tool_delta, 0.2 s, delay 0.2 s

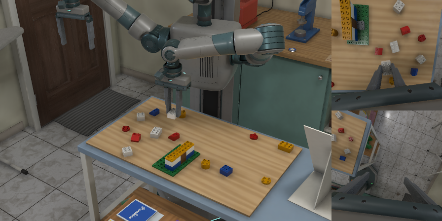R -392 739 1778, 0 100 0, -91 0 41, 128. L 3 921 1506, 0 100 1, -88 -1 47, 30. Base. Camera 1009, -2 52 86, 100 3 0

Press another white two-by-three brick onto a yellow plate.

R500500500500500500500 L585426494500501514487 B500500500
